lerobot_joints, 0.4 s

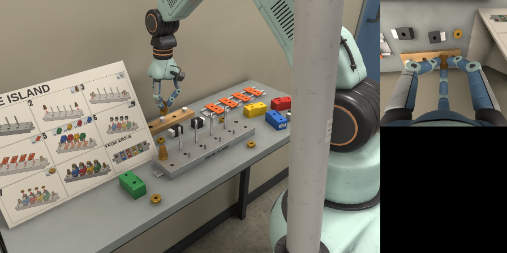R joints -5 29 94 5 50 -57, 512 68 111, -1 8 -100, 51 86 6, 14, tips 0 -15 146, 13 8 147, -12 7 146. Torso joints 280. Base. Camera -241 555 586, 66 -52 -54, -63 -78 -3
{"j1.pos": -5.2, "j2.pos": 28.7, "j3.pos": 93.7, "j4.pos": 5.0, "j5.pos": 50.3, "j6.pos": -57.2, "grip.pos": 10, "thumb_x.pos": 0.0, "thumb_y.pos": -14.6, "thumb_z.pos": 146.5, "index_x.pos": 13.4, "index_y.pos": 7.8, "index_z.pos": 146.5, "middle_x.pos": -12.4, "middle_y.pos": 7.3, "middle_z.pos": 146.2, "t1.pos": 280.0, "forward.pos": 0.0, "left.pos": 0.0, "turn_left.pos": 0.0}

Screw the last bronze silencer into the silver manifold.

{"j1.pos": 3.6, "j2.pos": 20.9, "j3.pos": 107.0, "j4.pos": 3.9, "j5.pos": 47.7, "j6.pos": -97.7, "grip.pos": 0, "thumb_x.pos": 0.0, "thumb_y.pos": -5.8, "thumb_z.pos": 142.6, "index_x.pos": 2.3, "index_y.pos": 0.1, "index_z.pos": 140.6, "middle_x.pos": -1.7, "middle_y.pos": 1.3, "middle_z.pos": 140.3, "t1.pos": 280.0, "forward.pos": -0.1, "left.pos": 0.1, "turn_left.pos": 0.0}
